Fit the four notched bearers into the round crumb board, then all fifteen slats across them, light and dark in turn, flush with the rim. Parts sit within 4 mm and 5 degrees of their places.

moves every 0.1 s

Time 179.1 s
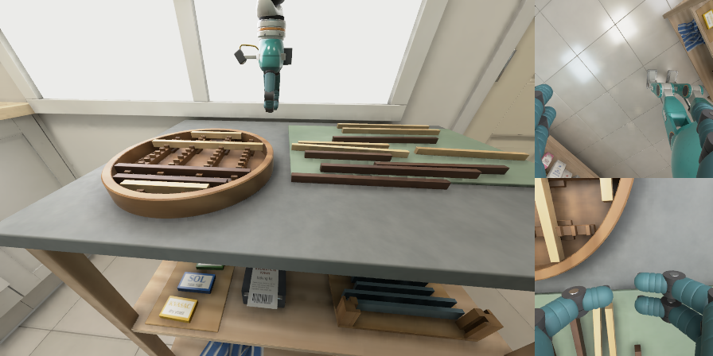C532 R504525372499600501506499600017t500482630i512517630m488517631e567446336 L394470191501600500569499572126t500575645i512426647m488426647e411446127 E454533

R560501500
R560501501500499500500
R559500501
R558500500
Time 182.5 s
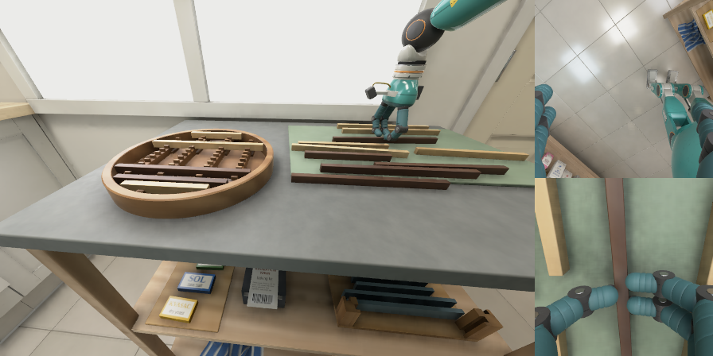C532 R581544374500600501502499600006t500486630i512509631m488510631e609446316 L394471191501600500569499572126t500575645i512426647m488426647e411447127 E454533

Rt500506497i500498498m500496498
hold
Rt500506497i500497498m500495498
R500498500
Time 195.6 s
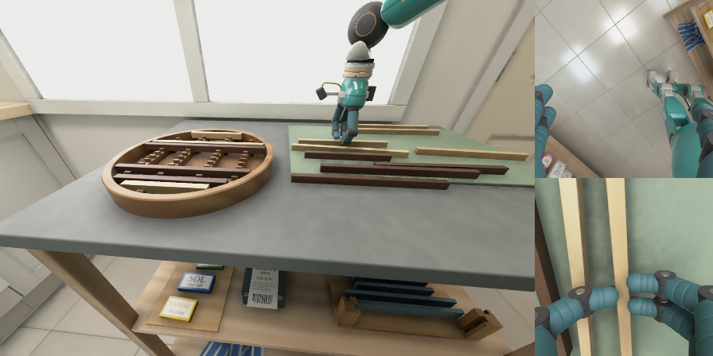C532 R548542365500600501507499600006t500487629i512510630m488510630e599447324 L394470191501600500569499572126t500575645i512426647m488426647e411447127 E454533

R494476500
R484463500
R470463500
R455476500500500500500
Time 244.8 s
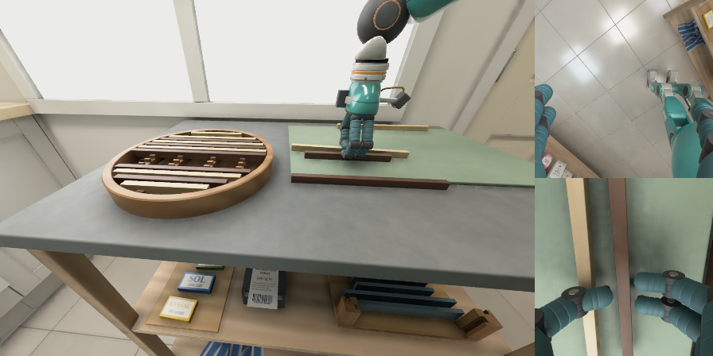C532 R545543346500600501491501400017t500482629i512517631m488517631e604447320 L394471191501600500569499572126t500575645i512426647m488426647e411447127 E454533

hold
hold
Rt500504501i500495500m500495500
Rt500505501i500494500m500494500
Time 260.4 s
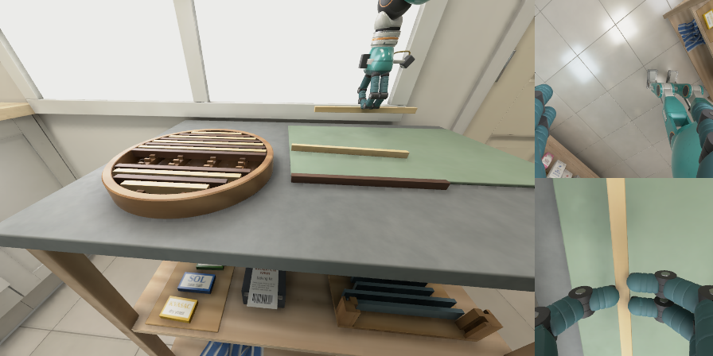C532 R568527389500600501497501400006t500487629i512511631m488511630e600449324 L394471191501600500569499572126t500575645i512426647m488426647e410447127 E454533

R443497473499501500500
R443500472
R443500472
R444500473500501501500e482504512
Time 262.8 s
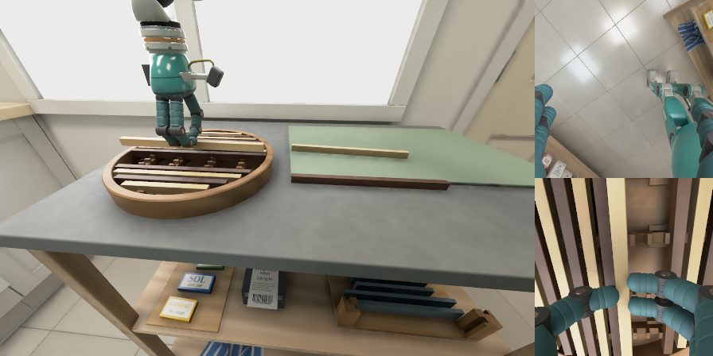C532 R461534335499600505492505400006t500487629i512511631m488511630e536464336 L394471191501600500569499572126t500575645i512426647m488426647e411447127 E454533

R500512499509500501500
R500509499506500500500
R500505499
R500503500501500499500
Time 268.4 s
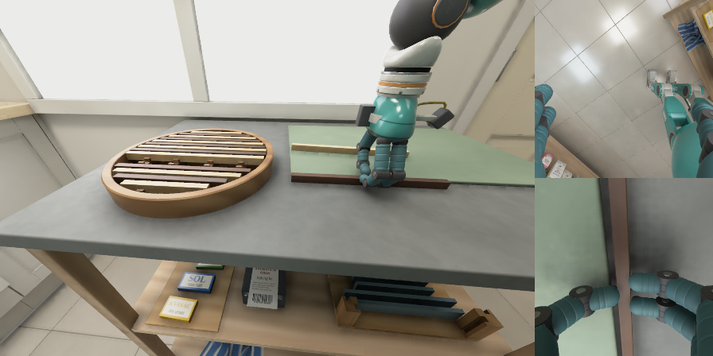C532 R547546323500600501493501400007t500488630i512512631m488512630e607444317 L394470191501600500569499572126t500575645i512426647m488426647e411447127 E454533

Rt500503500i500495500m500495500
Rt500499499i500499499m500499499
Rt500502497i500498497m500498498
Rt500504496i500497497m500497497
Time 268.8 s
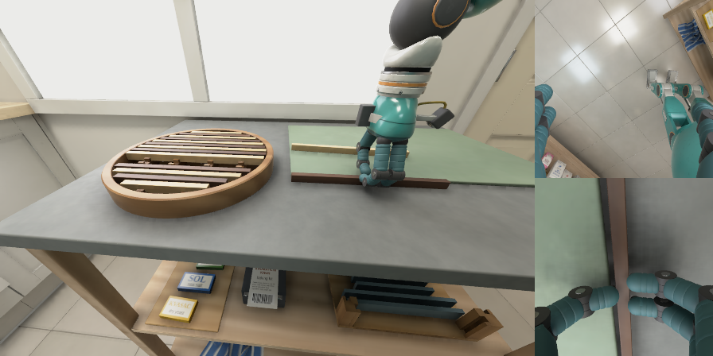C532 R547546323500600501493501400006t500487629i512511630m488511630e607444316 L394470191501600500569499572126t500575645i512426647m488426647e411447127 E454533

R500499500
R500497500t500505497i500496498
R500492500
R500486500
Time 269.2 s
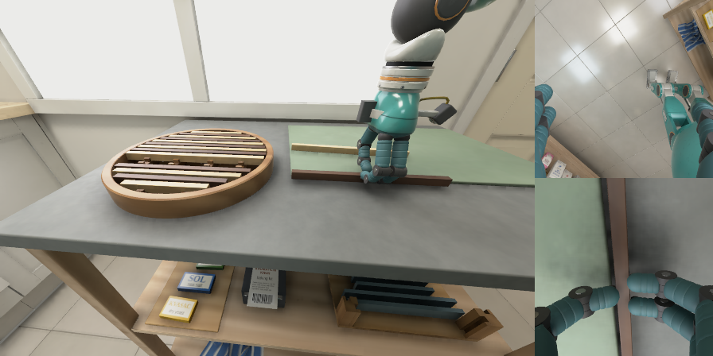C532 R547544323500600501493501400006t500487629i512511630m488511630e608443316 L394470191501600500569499572126t500575645i512426647m488426647e411447127 E454533

R496475500
R488460501
R474459502
R457472504
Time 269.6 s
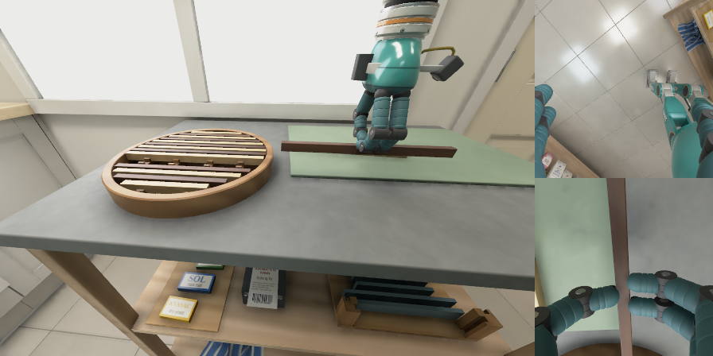C532 R539529324499600502493501400006t500487629i512511630m488511630e609441314 L394470191500600500569499572126t500575645i512426647m488426647e410447127 E454533

R445486506
R440495508e451522542
R439499507e445519537
R440499506e443517530
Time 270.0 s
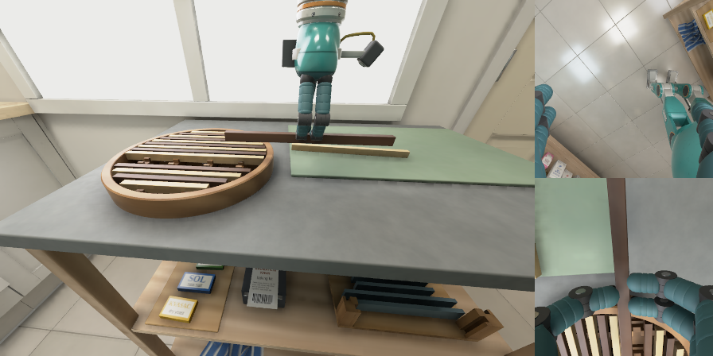C532 R513526326500600501492501400006t500487629i512511630m488511630e589450330 L394470191501600500569500572126t500575645i512426647m488426647e411447127 E454533

R440500506e443518524
R440500506e443515518
R440502506e442513512
R439503507
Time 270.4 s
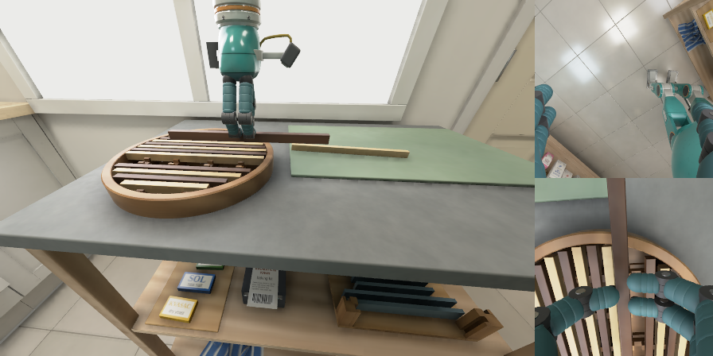C532 R487527328500600500492500400006t500487629i512511630m488511630e563457338 L394470191500600500569500572126t500575645i512426647m488426647e411447127 E454533

R441506506
R443511505
R452511505
R466509504
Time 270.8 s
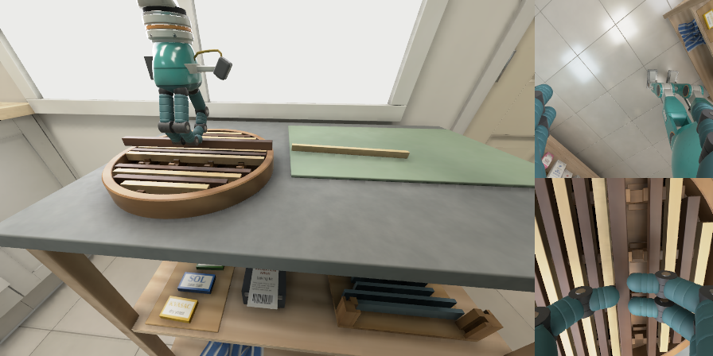C532 R464531330500600500492500400006t500487629i512511630m488511630e540463337 L394471191501600500569500572126t500575645i512426647m488426647e411447127 E454533

R481506503
R492503501
hold
hold
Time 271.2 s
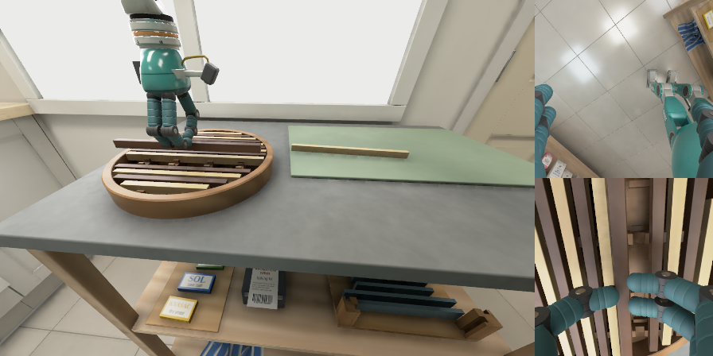C532 R460532331499600501492501400006t500487629i512511630m488511630e535464336 L394471191501600500569499572126t500575645i512426647m488426647e411447127 E454533

R501506500505500500500
R500512500509500500500
R499514499508500500500
R500512499505500499500
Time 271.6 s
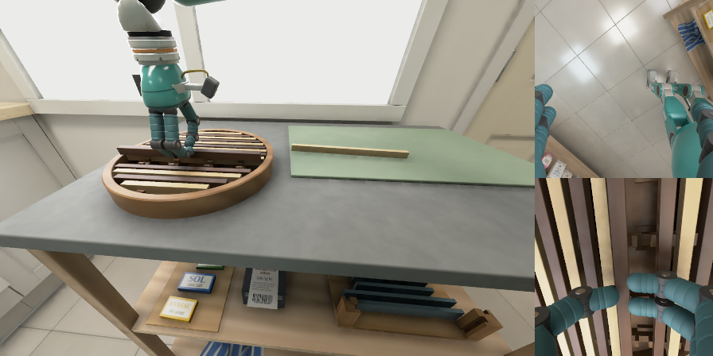C532 R460537331500599511492511401006t500487629i512511630m488511630e534465336 L394471191501600500569499572126t500575645i512426647m488426647e411447127 E454533

R500510499503500499500
R500506499
R500503498
R500501498499500500500
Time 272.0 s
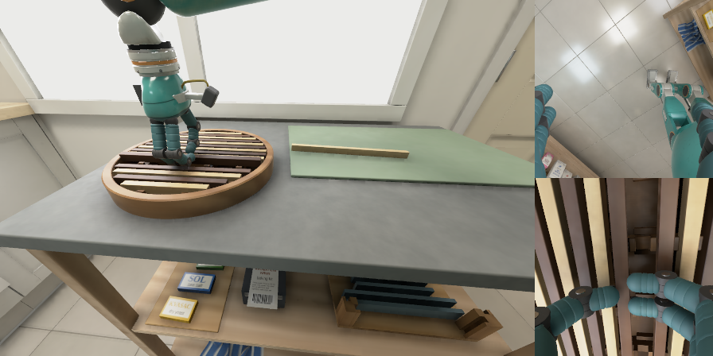C532 R460539330500599512492512401006t500487629i512511630m488511630e533466336 L394471191501600500569499572126t500575645i512426647m488426647e411447127 E454533

R500501500493500501500
R500501502488500502500
R500501503491500501500i500497499m500496498
hold
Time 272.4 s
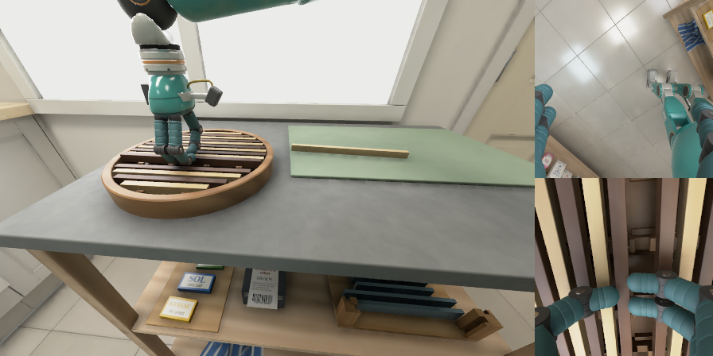C532 R460540330499600500492500400006t500487629i512511630m488511630e534468336 L394471191501600500569499572126t500575645i512426647m488426647e410447127 E454533

hold
Rt500504498m500497499
Rt500501500i500499500m500499500
R500498500t500499500i500501500m500501500
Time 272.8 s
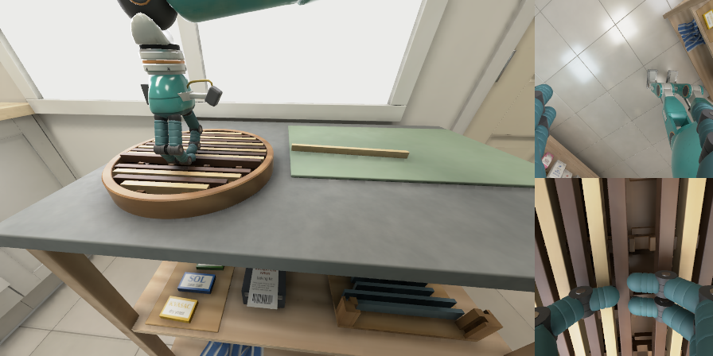C532 R460539330499600500492500400006t500487630i512511631m488511630e534468336 L394471191501600500569499572126t500575645i512426647m488426647e411447127 E454533

R500495500t500497500i500502500m500502500
R502487500t500496500i500504500m500504500
R506480501t500496500i500505500m500505500
R520474506
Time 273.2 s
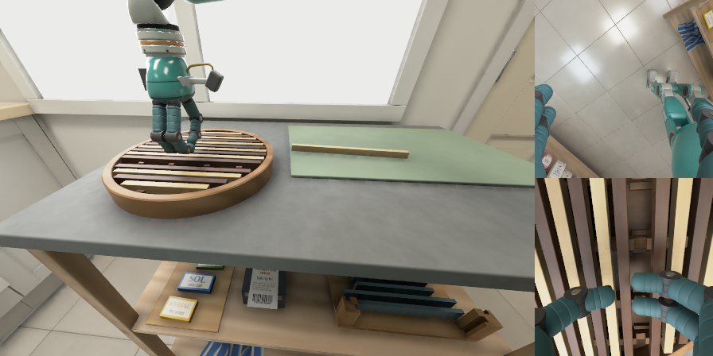C532 R462533331499600501492501400014t500483630i512515631m488515630e536465336 L394471191501600500569499572126t500575645i512426647m488426647e411447127 E454533

R537473510500501500500
R549481513500502500500e549481505
R555492514
R557498514499501499500
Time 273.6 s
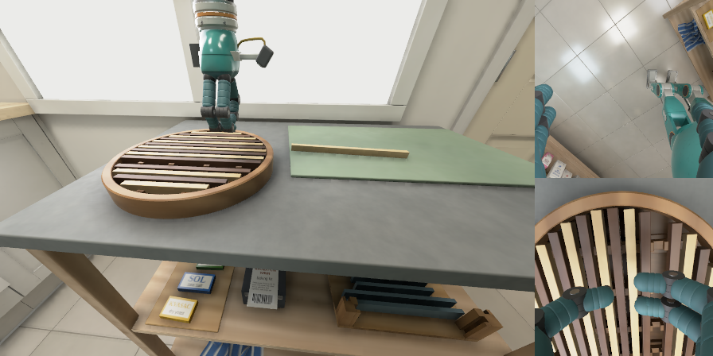C532 R484526337499600501491501400016t500483629i512516631m488516630e556458339 L394471191501600500569499572126t500575645i512426647m488426647e410447127 E454533

R557500514500502500500
R557500515500502500500
R558500515
R558501515499501499500
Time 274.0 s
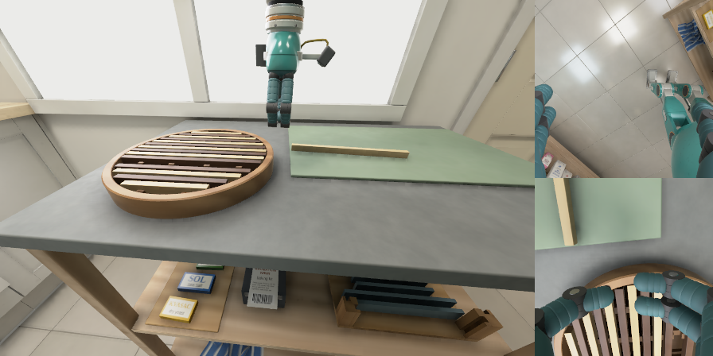C532 R509526344499600501488501401017t500483629i512516631m488516630e580454335 L394471191501600500569499572126t500575645i512426647m488426647e411447127 E454533

R557501515500502499500
R557503514
R556506514500501500500
R555511514500502500500
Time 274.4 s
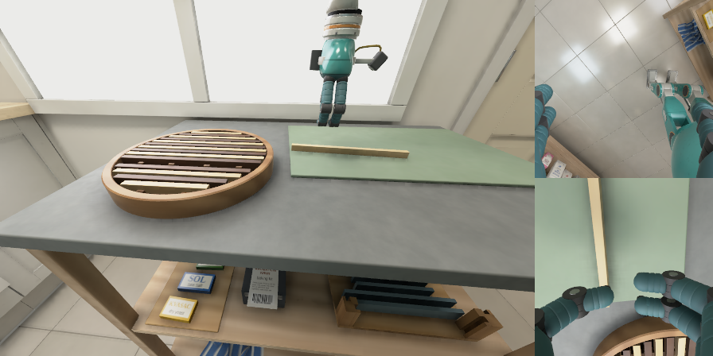C532 R534528351499600501486501401017t500483629i512516631m488516630e598448324 L394471191501600500569499572126t500575645i512426647m488426647e411447127 E454533

R551515513
R538514510
R524510507
R511506503500501500500
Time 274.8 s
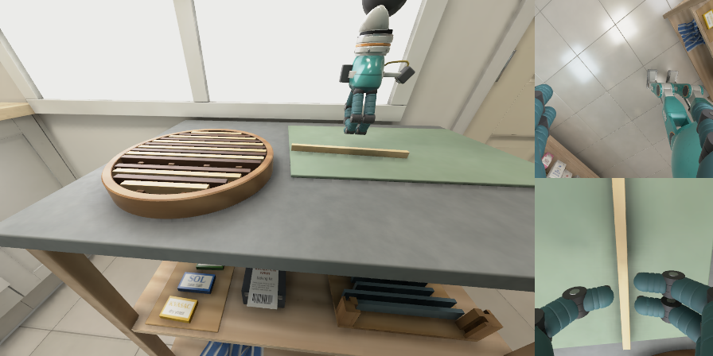C532 R548533354499600501485501401017t500483629i512516631m488516630e606444318 L394471191501600500569499572126t500575645i512426647m488426647e411447127 E454533

R504502501
hold
hold
R499509500
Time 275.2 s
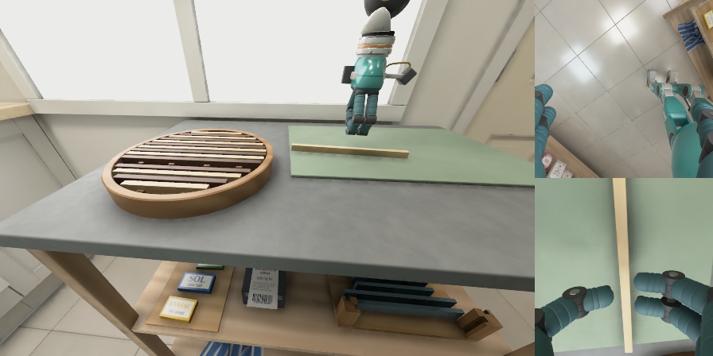C532 R549534355499600501485501401017t500483629i512516631m488516630e606444317 L394471191501600500569499572126t500575645i512426647m488426647e411447127 E454533

R499518500
R500521500
R500518501
R500515500
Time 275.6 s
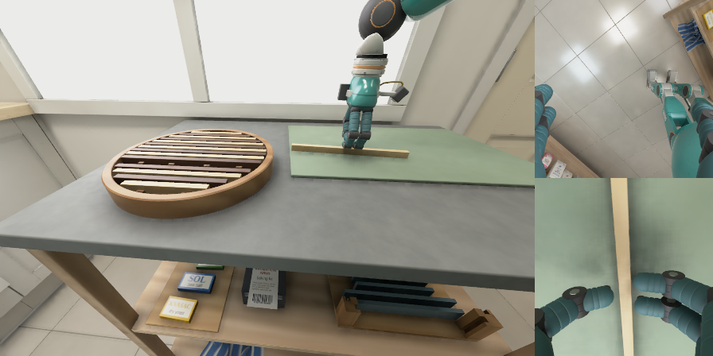C532 R548542355499600501485501401017t500483629i512516631m488516630e604446320 L394471191501600500569499572126t500575645i512426647m488426647e411447127 E454533

R500510500
hold
R500501500
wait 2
Rt500506500i500495500m500495500
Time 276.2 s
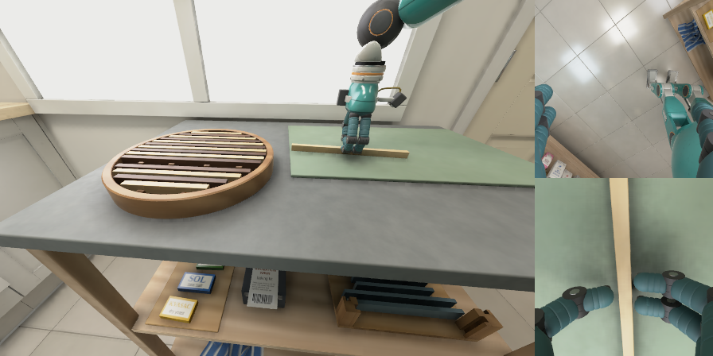C532 R548544355499600501485501401016t500483629i512516631m488516630e604447321 L394471191501600500569499572126t500575645i512426647m488426647e411447127 E454533

hold
Rt500506500i500495500m500495500
Rt500504500i500495500m500495500
Rt500498500i500498500m500495500
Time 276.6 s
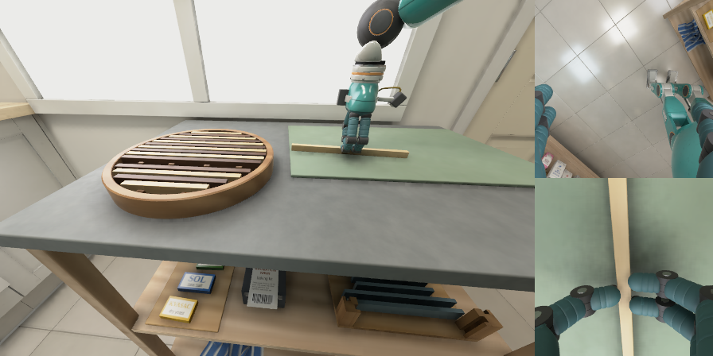C532 R548544355499600501485501401006t500488630i512512631m488512631e604447321 L394471191501600500569499572126t500575645i512426647m488426647e411447127 E454533

Rt500500499i500499499m500499499
R500501500t500502497i500498498m500498498
Rt500505497i500497498m500498498
R500499500
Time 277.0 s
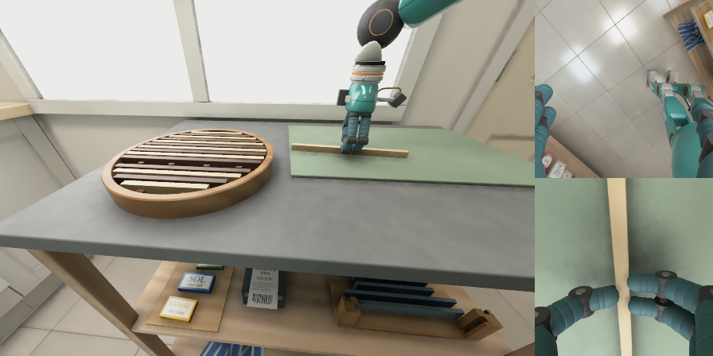C532 R548544355499600501485501401006t500487629i512511630m488511630e604447321 L394471191501600500569499572126t500575645i512426647m488426647e411447127 E454533

R500497500t500505497i500496498m500497498
R500492500
R500486500m500496498
R494475498
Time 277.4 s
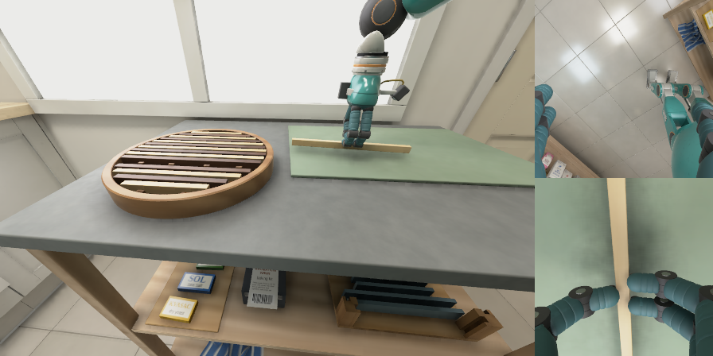C532 R548540355499600501484501401006t500487629i512511630m488511630e605446320 L394470191501600500569499572126t500575645i512426647m488426647e411447127 E454533

R483461495500499499500
R467461490
R452476485500499500500
R443490483499498500500e469513525
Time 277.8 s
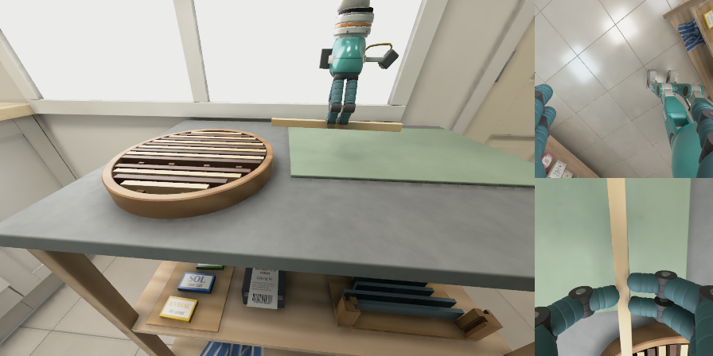C532 R532527349499600501486501401006t500487629i512511630m488511630e601446322 L394471191501600500569499572126t500575645i512426647m488426647e410447127 E454533

R440497483499498500500e459515529
R439499482500498500500e456514527
R439500481
R440500481500499501500
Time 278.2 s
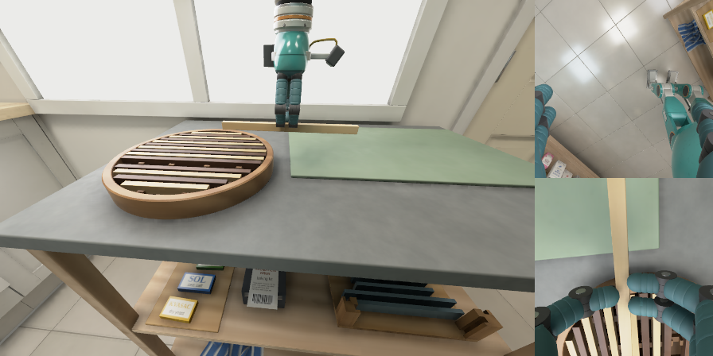C532 R506526341500600501488501401006t500487629i512511630m488511630e582453333 L394471191500600500569500572126t500575645i512426647m488426647e410447127 E454533

R439501481500498501500
R440501482
R440502482500499500500
R441506482500498500500e440510503
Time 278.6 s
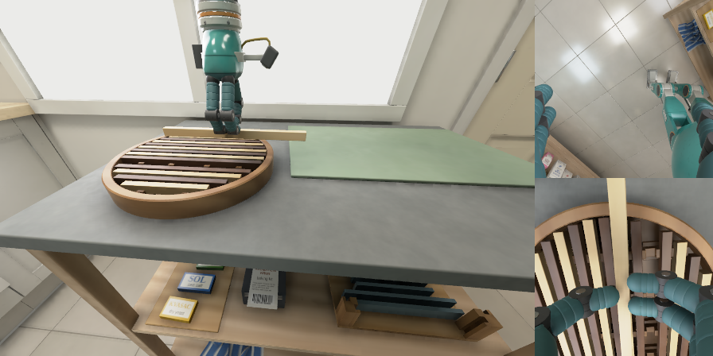C532 R480527332500600500491500400006t500487629i512511630m488511630e557459339 L394471191500600500569500572126t500575645i512426647m488426647e410447127 E454533

R443510483e442510498
R451512485500499501500
R465509489500499501500
R481507494
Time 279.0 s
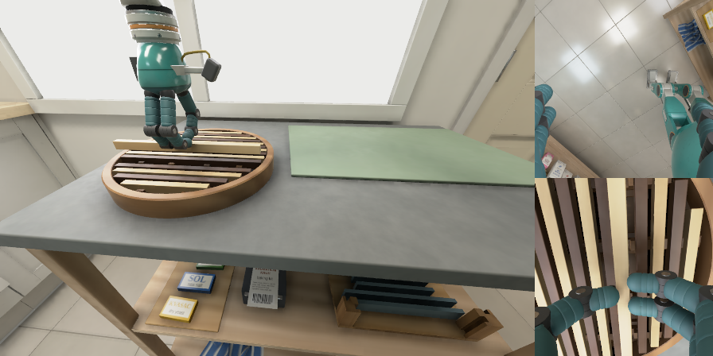C532 R462531327500600500492500400006t500487629i512511630m488511630e536463337 L394470191501600500569499572126t500575645i512426647m488426647e411446127 E454533

R493503498
hold
hold
hold
hold
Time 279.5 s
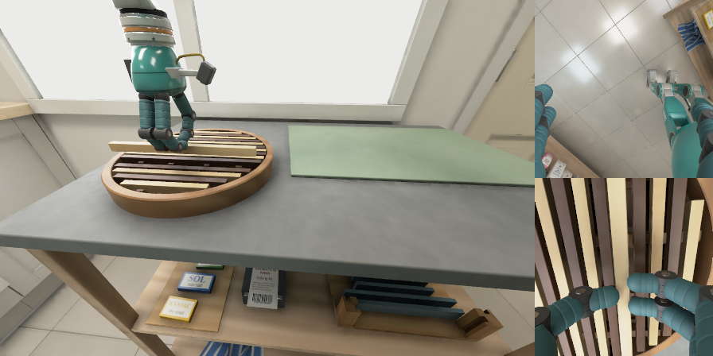C532 R460531326499600500492500400006t500487629i512511630m488511630e534464336 L394470191501600500569499572126t500575645i512426647m488426647e411447127 E454533

R500507500505500500500
R500513499509500500500
R500514499509500500500
R500511499506500500500
